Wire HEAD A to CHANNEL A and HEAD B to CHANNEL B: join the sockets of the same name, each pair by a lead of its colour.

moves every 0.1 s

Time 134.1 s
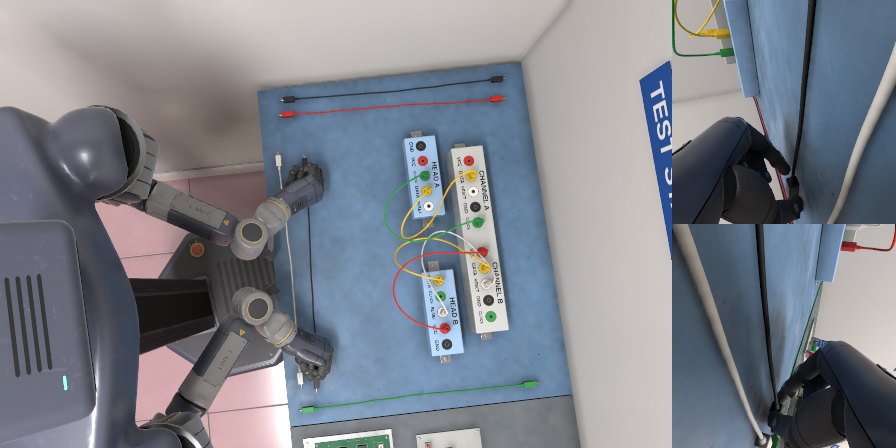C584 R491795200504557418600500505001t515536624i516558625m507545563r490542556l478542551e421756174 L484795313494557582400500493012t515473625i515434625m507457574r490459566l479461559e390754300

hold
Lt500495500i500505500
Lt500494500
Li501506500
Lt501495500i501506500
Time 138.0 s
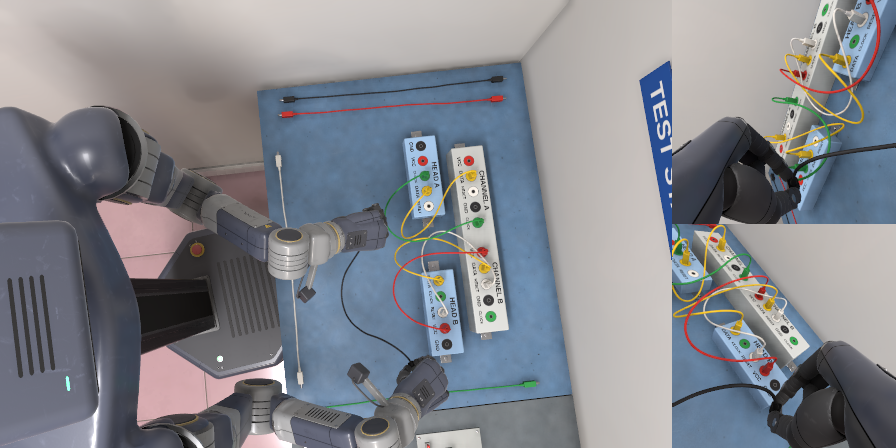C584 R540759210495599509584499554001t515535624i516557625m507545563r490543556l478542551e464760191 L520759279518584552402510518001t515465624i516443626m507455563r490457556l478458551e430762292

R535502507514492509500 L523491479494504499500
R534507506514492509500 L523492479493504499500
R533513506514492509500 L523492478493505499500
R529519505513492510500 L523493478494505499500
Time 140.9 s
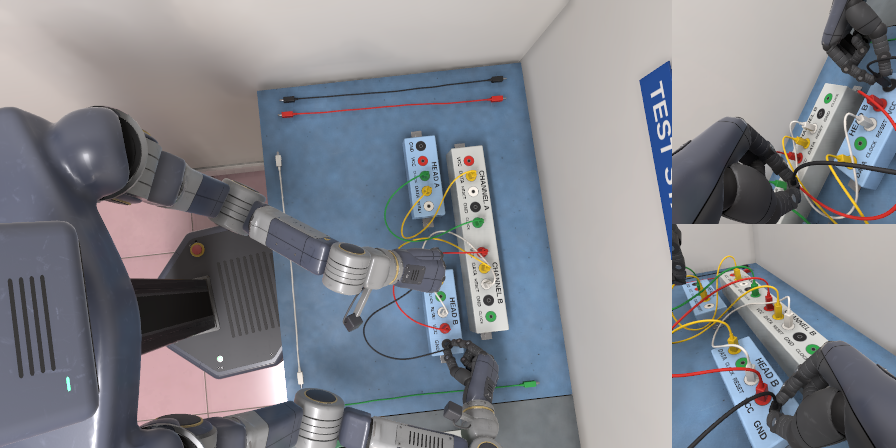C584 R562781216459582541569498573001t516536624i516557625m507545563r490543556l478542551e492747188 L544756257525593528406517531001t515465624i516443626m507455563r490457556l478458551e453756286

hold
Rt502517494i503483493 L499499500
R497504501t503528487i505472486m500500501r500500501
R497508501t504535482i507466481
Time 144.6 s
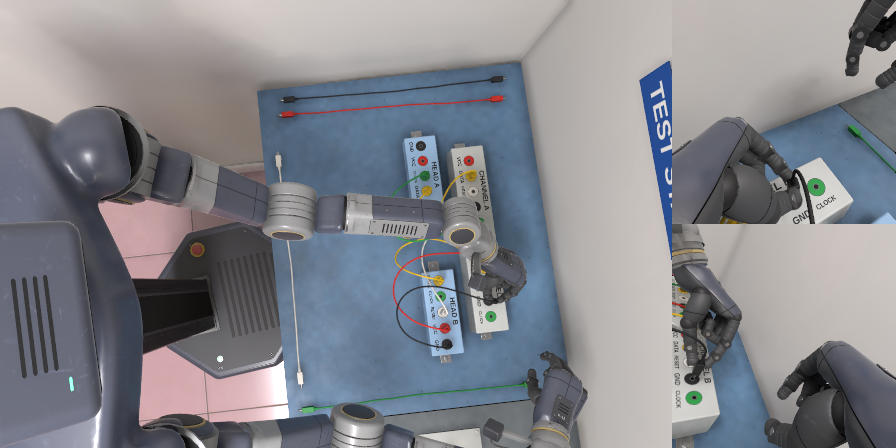C584 R596753211507595530551471581012t515528624i515566626m506543574r490540566l478540559e508730185 L583772242497582443400501506001t515465624i516443626m507455563r490457556l478458551e480734281

L498503500
L498505500
L498505500
L498505501
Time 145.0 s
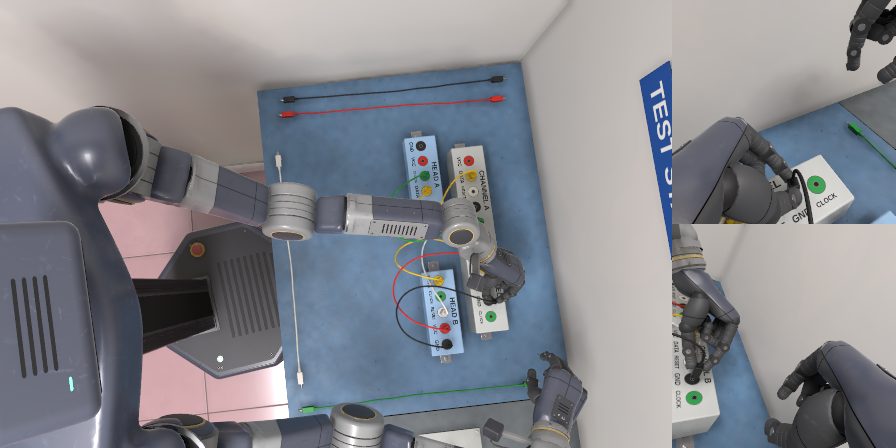C584 R596753211507595530551471581012t515528624i515566626m506543574r490540566l478540559e508730185 L583774242497582443400501506000t515465624i516443626m507455563r490457556l478458551e480734281

L497505501
hold
hold
L496507500t501481493i503518492
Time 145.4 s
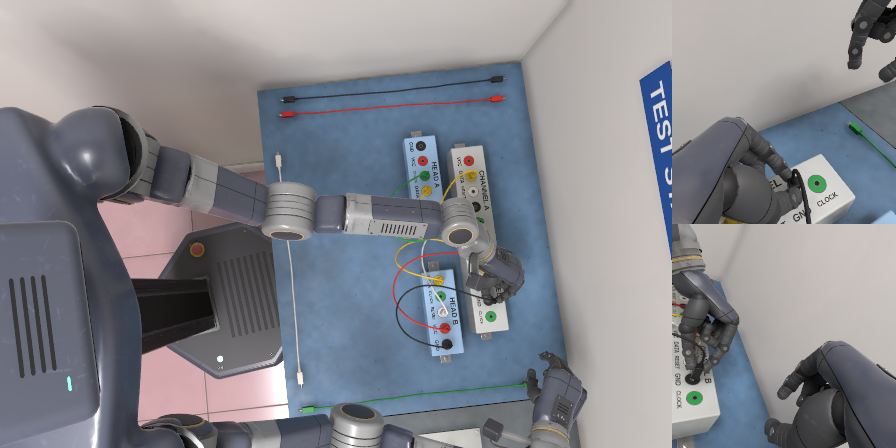C584 R596753211507595530551471581012t515528624i515566626m506543574r490540566l478540559e508730185 L583775242498582443400502506000t516465624i516444625m507455563r490457556l478458551e480734281

L495511500t503470487i506529486m500500501r500500501
L494514500t504464482i508535480
L493517500500500501500t504463481r500499500
L493518500m500500499
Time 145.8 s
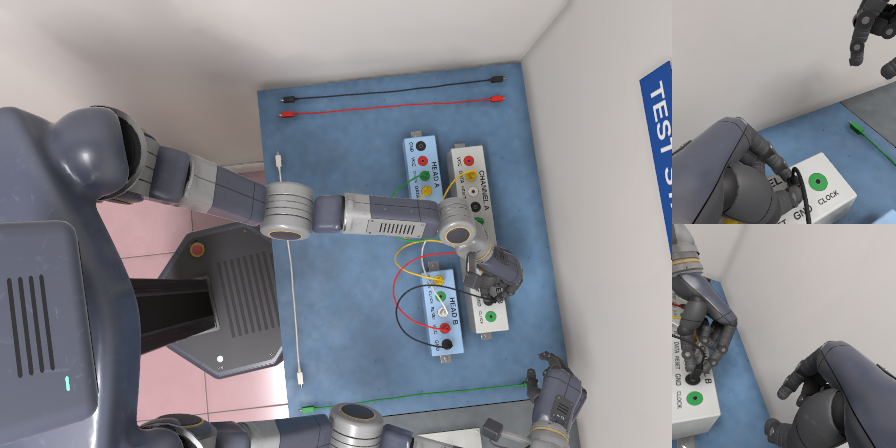C584 R595753211508595530551470581012t515528624i515566626m506543574r490540566l478540559e508730185 L582776242499582442400503505000t517464624i516444625m507455563r490457557l478458551e479735281

L492519499
L493519498
hold
L494515498
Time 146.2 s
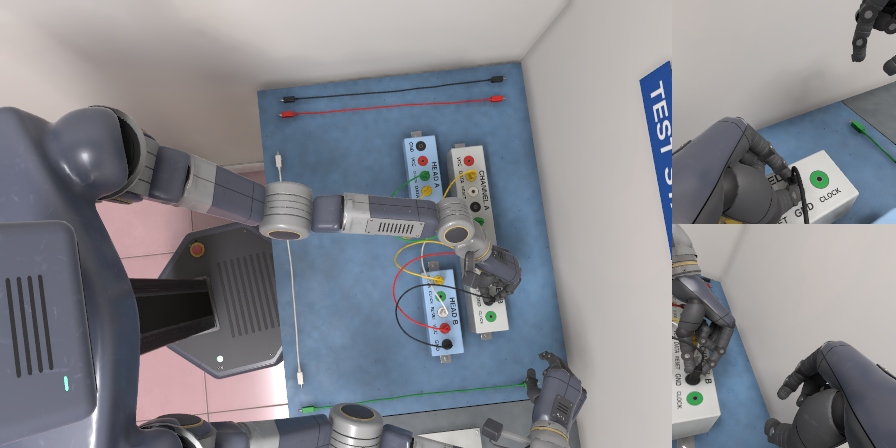C584 R595753211508595530551470581012t515528624i515566626m506543574r490540566l478540559e508730185 L582777243500582442400503505000t517464624i516444625m507455562r490457556l478458551e479735281

hold
hold
R491498500498503498500 L493513499t502467484i507532482m500500502r500501500
R480497500495507496500 L493510500t500483493i503517492m499500504r500501502l501502502
R470498500494509495500 L493507500501501502500t498501499i500498499m499502510r500501505l500501505
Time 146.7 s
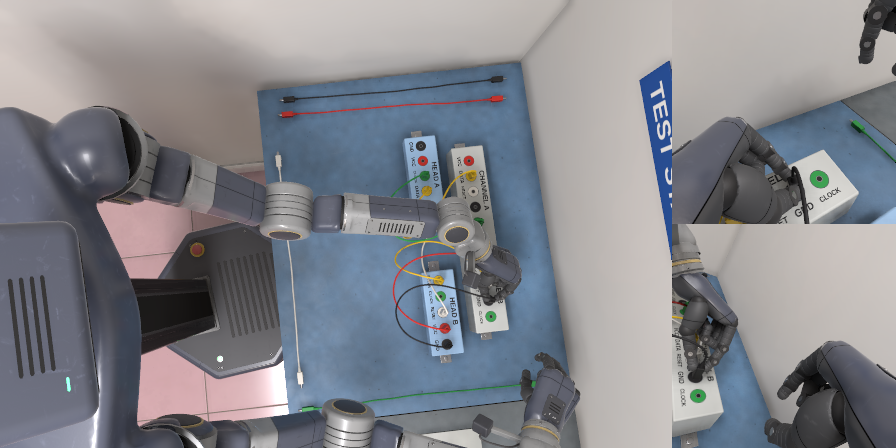C584 R592752210512596526555472579012t515528624i515566626m506543574r490540566l478540559e503736187 L582777243499582442400503505000t517464624i516443625m507455562r490457557l479459551e479736281

R464499499493510495500 L493502502502501502500t498509500i499491500m499501508r500502508l500502505
R462501500493509495500 L492494505503500501500t497510501i499491500m500501507r500502508l500501505
R462502500493509496500 L490486507504499500500t498509501i499492500m500500506r500501505l500501504
R462502499492509496500 L486477511507499500500t499503500i499497500m500500505l500500504
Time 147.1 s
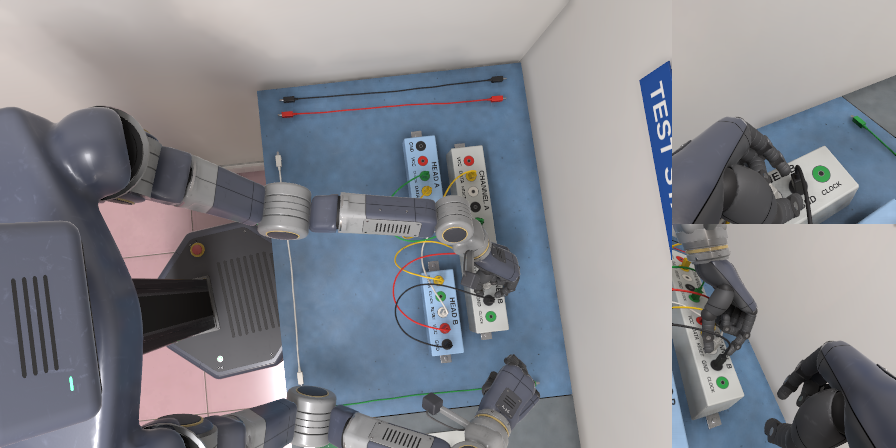C584 R576753209522597513564475573012t515528624i515566626m506543574r490540566l478540559e486751190 L580774245498584446400501505013t515472624i515434625m506456571r490460565l479461557e477738281

R462503499492509496500 L481470517510499499500m500500505r500500501l500500504
R463504499492509496500 L472471523512499499500i500502500m500500502l500500502
R464504500492509496500 L464474527515498500500l501500500
R464505500492509496500 L459479529516498500500
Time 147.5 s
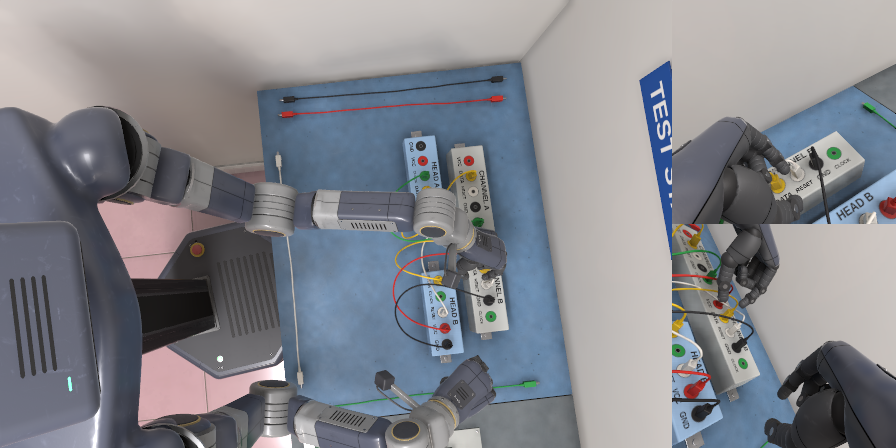C584 R560755208530595498573479566012t515528624i515566626m506543574r490540566l478540559e469759191 L568762254500593463400502503013t515472624i515434625m506457575r490460566l478461561e470745283

R463505499492509497500 L457484529516498500500
R463506499492509497500 L455489528516498501500
R464507500492509497500 L454493528516499501500
R465507499491508498500 L453496528516499501500
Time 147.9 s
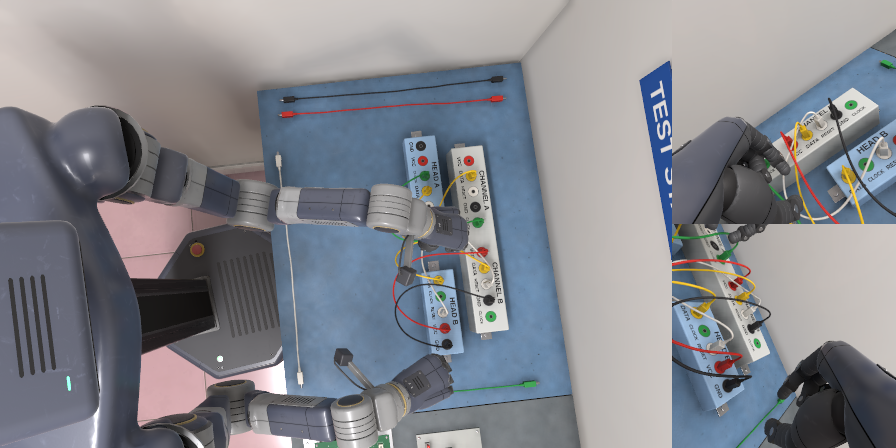C584 R544758207533593482580482557012t515528624i515566626m506543574r490540566l478540559e449762190 L549757268502599486400502500012t515473624i515434625m506457575r490460566l479461560e460752286

R465507499491508498500 L453499528516498501500
R464508499491509498500 L453502527517498501500
R464508499491509498500 L453503527517499501500
R465508498491508498500 L453505526516499501500
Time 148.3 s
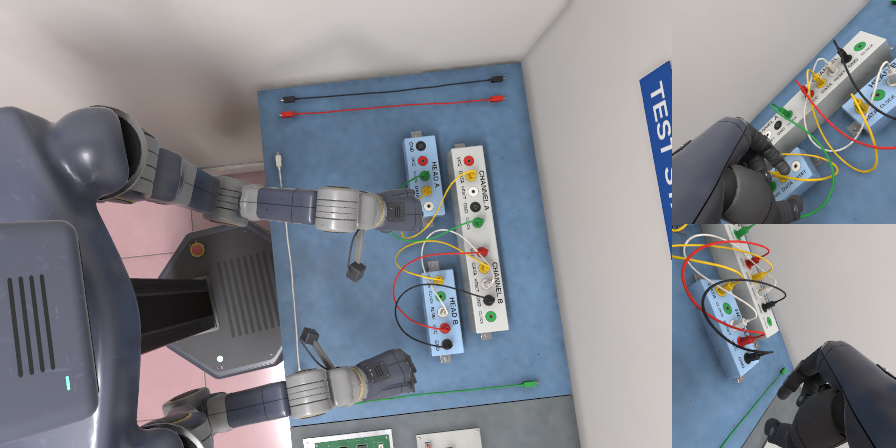C584 R529761206533588465587487548012t515528624i515566626m506543574r490540566l478540559e430760185 L529757281501599511400502498012t515473624i515434625m506457575r490460566l479461560e446758289

R466509498491508499500 L453508526516498501500
R466510498491509499500 L453509526517498502500
R466510498491509499500 L453511525517498502500
R466511498491508499500 L454513525516498502500
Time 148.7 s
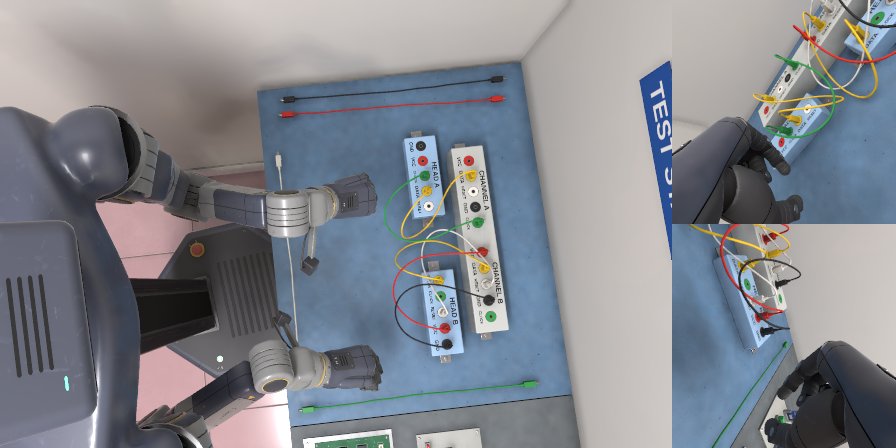C584 R513765204529582450592491538012t515528624i515566626m506543574r490540566l478540559e418755177 L508761293499594535400501495012t515473624i515434625m506457575r490460566l479461560e426762292

R466512498490508499500 L454514525516498502500
R466512498490509500500 L454516524516498501500
R467513498491509500500 L455518524516498501500e435483518
R468514498491508500500 L456521523516498502500
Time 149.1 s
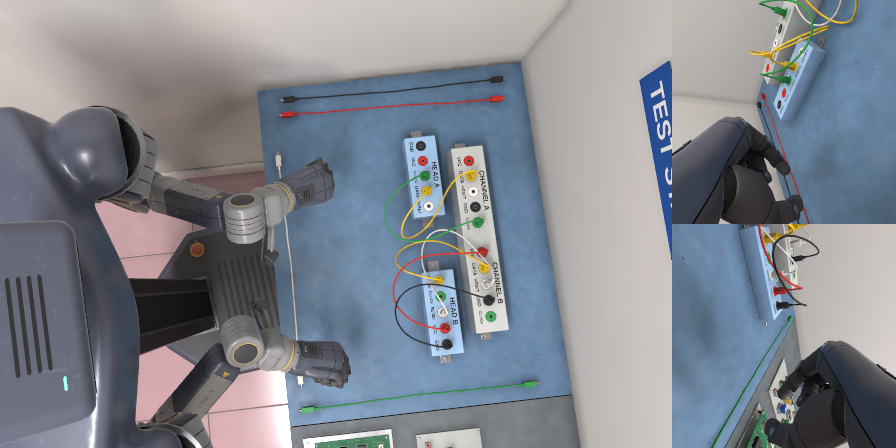C584 R500769203524574437596494529012t515528624i515566626m506543574r490540566l478540559e413751171 L490767303497584554400501492012t515473624i515434625m506457575r490460566l479461560e398758298

R469516498490508501500 L458524522516498502500
R471520498491508501500 L465526518516498502500
R474523498491508501500 L473526513516498502500
R483522499491507502500 L482523508514499502500
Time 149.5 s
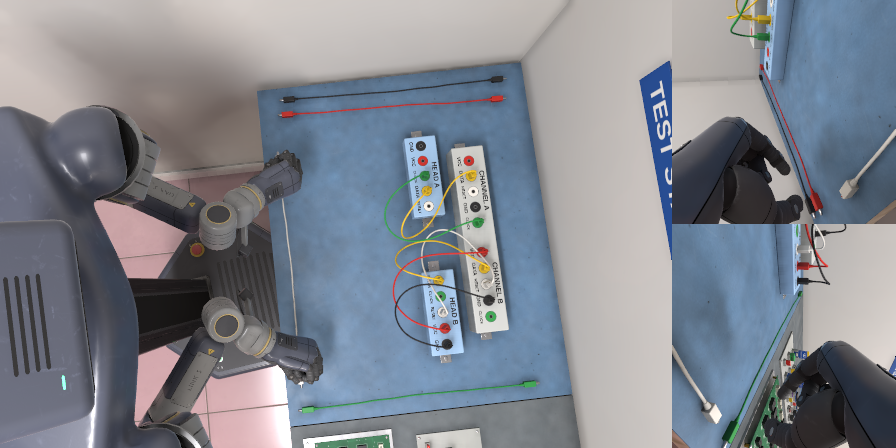C584 R485778202514563424599498516012t515528624i515566626m506543574r490540566l478540559e412751169 L472778313492566574401501489012t515473624i515434625m506457575r490460566l479461560e379747306

R492518500493506502500 L491519504511499502500
R497511500496504501500 L497511501507499501500
L500504500
hold
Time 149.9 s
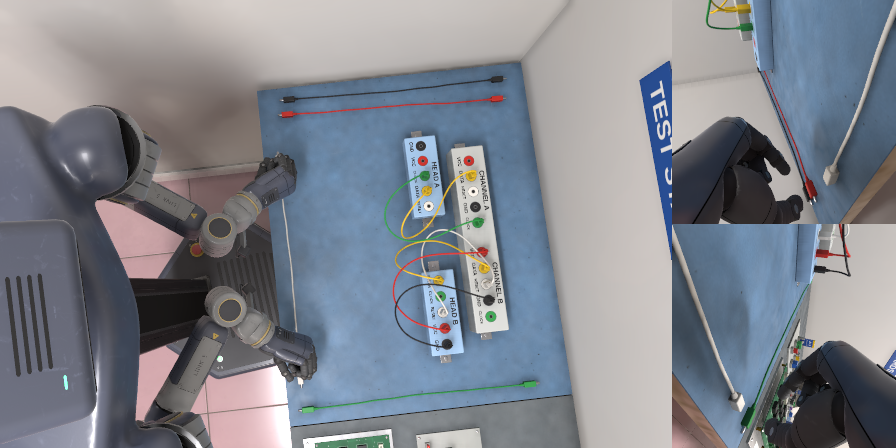C584 R482783202509557419599500511012t515528624i515566626m506543574r490540566l478540559e414753172 L469783315491557581401501489012t515473624i515434625m506457575r490460566l479461560e379747306

hold
L499499500
hold
R501500499
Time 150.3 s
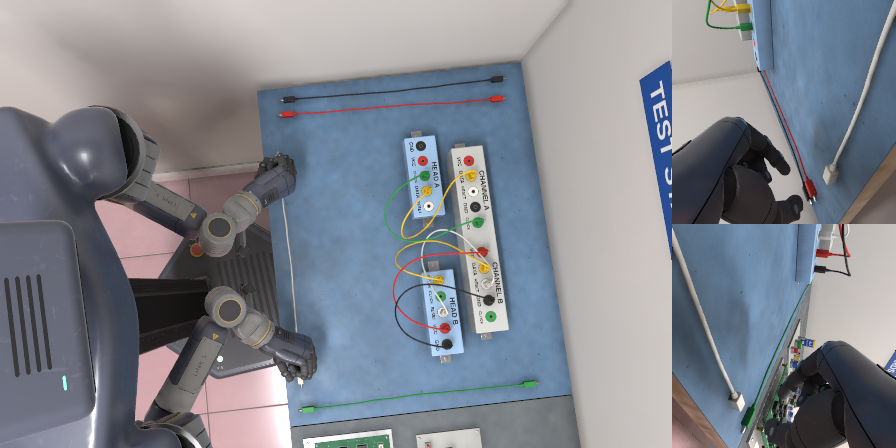C584 R482783202509558419599500511012t515528624i515566626m506543574r490540566l478540559e414753172 L469783315491558581401500488012t515473624i515434625m506457575r490460566l479461560e379747306

R501501499
hold
hold
hold
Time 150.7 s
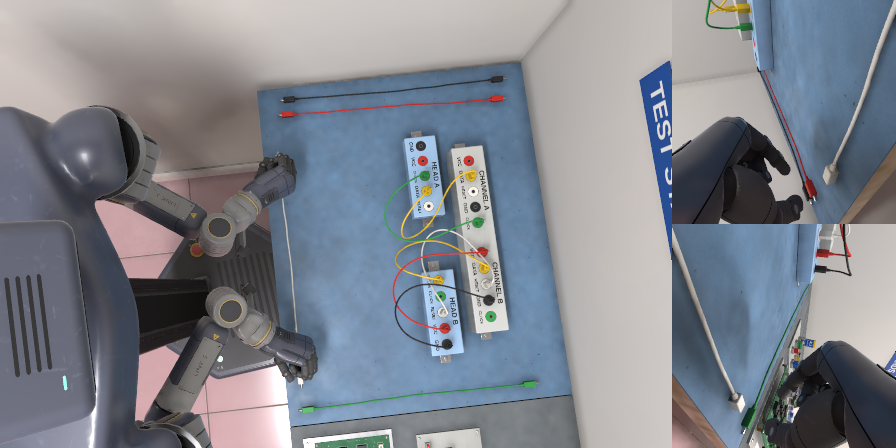C584 R483783201509558419599500511012t515528624i515566626m506543574r490540566l478540559e414753172 L469783315491558581401500488012t515473624i515434625m506457575r490460566l479461560e379747306

R499510500 L500511499
R498520499500499500500 L500521499
R498522499 L500522499
R498520499500499500500 L500519499500501500500
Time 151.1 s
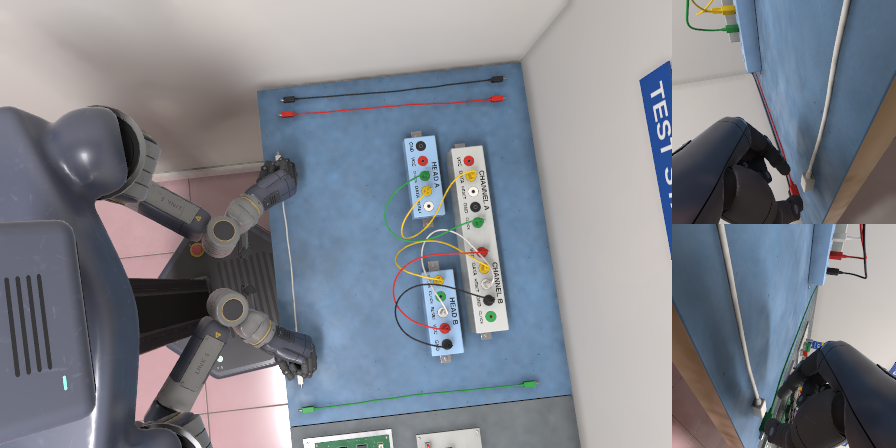C584 R482791201509558419599500512012t515528624i515566626m506543574r490540566l478540559e414752172 L469791315491557581401500489012t515473624i515434625m506457575r490460566l479461560e380747306

R499515500500499500500 L500515499
R499510500500499500500 L500510500
R500505500 L500505500
hold
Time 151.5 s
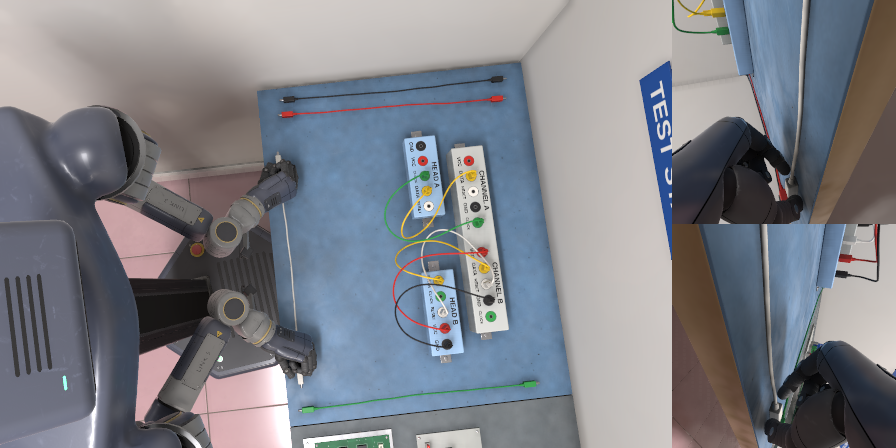C584 R482795201510557419599500513012t515528624i515566626m506543574r490540566l478540559e414752172 L469795315491557581401500489012t515473624i515434625m506457575r490460566l479461560e380748306

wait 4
L501500499
hold
hold
hold
Rt500505500i501493500 Lt500497500i500505500
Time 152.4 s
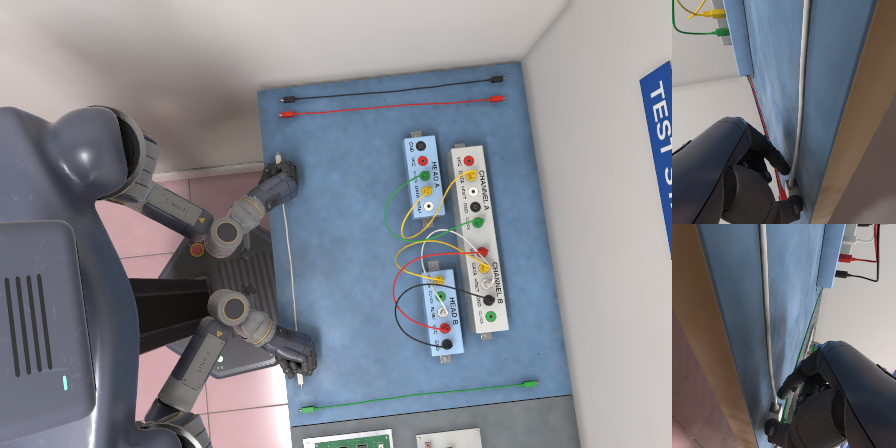C584 R482795201510557419599500513012t515528624i515566626m506543574r490540566l478540559e414752172 L470795314491558581401500489012t515473624i515434625m506457575r490460566l479461560e380748306

hold
Rt500505500i501493500 Lt500497500
Rt500505500i501493500 Lt501497500i501505500
Rt500504500i501494500 Lt500497500i500505500
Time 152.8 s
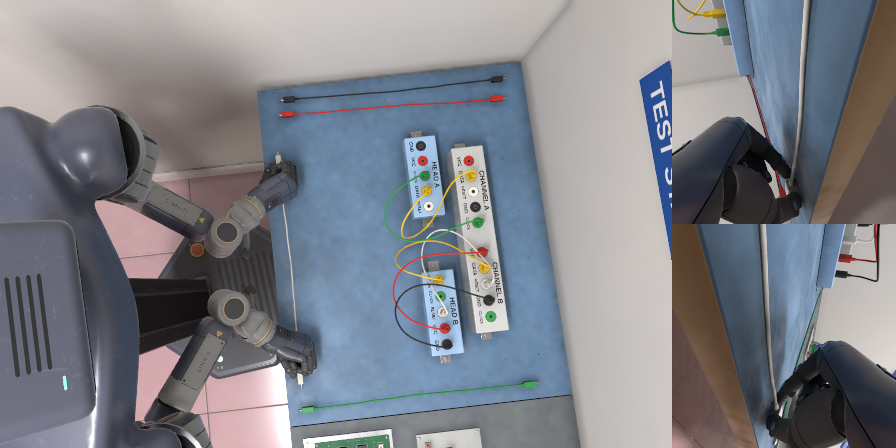C584 R482795201510557419599500513003t515533625i516558626m506544574r490540566l478540559e414752172 L470795314491558581401500489006t515469624i515439625m506457575r490460566l479461560e380748306

Rt500501500i500496499
R499501499t501505498i501493497m500500499r500500499 Lt500497500i501505500
Rt501509497i501491496m500500497r500500497l500500497 Lt500501501i500501500
Rt501506498i501495498 Lt501497499i501505498m500500499r500500499l500500499
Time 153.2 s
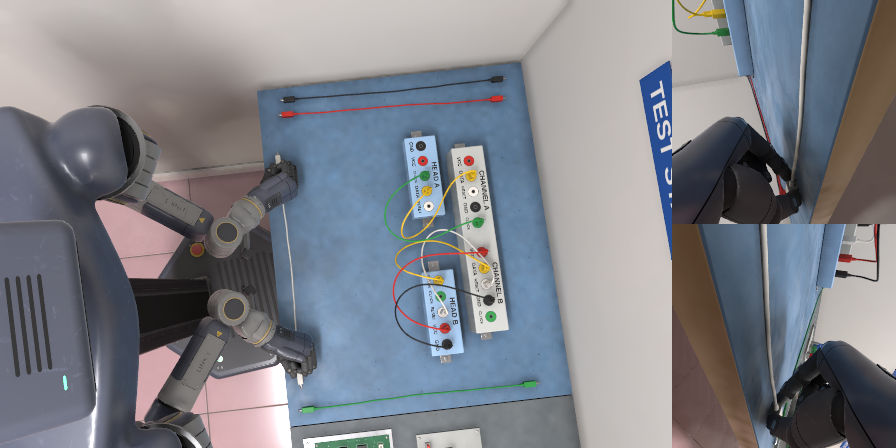C584 R482795201510557419599500513001t515534624i516557626m506544573r490540565l478540559e414752172 L470795314491558581401500489003t515468624i516443626m506457575r490460566l479461560e380748306

Rm500500497r500500497 Lt501492497i502509496m500500497r500500497l500500497
Ri501494498m500500497r500500497l501501498 Lt501492497i501508497
Rm500500497l501501498 L500501499t500496499i500503499m500500497r500500497
Rm500500497r500501498 Lm500500497r500500497l500500498
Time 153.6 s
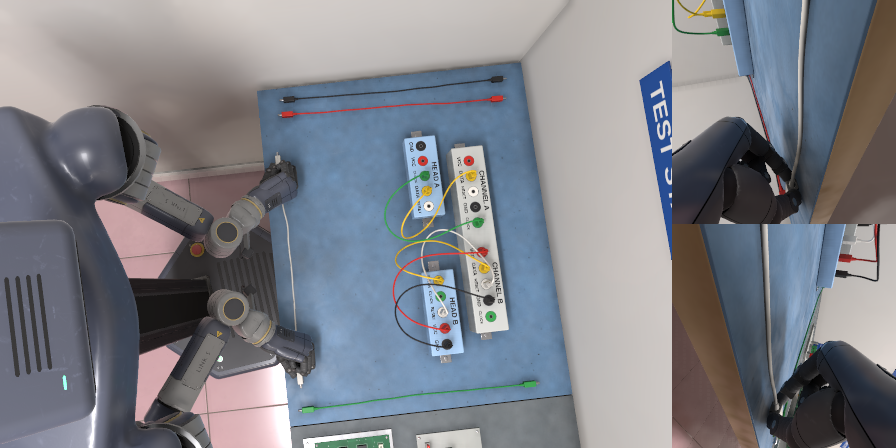C584 R482795201510557419599500513002t515534624i516557626m506544569r491540561l479540555e414752172 L470795314491557581401500489002t515467624i516444625m506457572r490460563l479461557e380748306

Ri501493498m500500497l500500498 Li501504499m500500497l500500498
Rr499501499 L500500500t501494498i501505498m500500497r500500497l500500498
Rt500506498i501492497r499501498 Lt501493498i501506498m500500497l501499498
Rt501508498i502491497m500500498l500501499 Lt501491498i501507498m500500497r500499497l501499498
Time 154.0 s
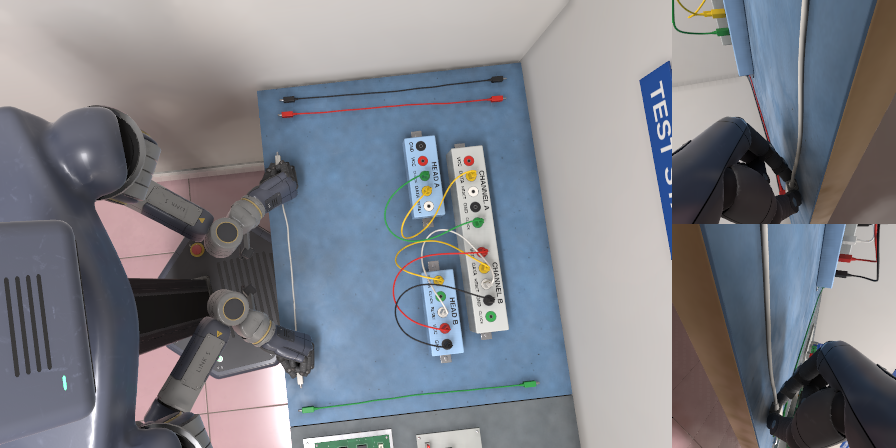C584 R482795201510557419599500513002t515534624i516557626m506544567r490541560l479540554e414752172 L470795314491557581401500489002t515467624i516444625m506456568r490460560l479460555e380748306

Ri502490497m500501498r500501498l500501498 Lt501492498m500500497l501499498
Rt501510497i502489496m500500497r500501498 Lm500500497r500499498l500500498
R500497500501499500500t501513496i502486495m500501498r500501498 L500497500499501500500t501491497i501508497m500500497r500499498l500500498
R501492500502499500500i502485494r500501498 L500491500497501500500t501495499i501505499m500499498l500499498
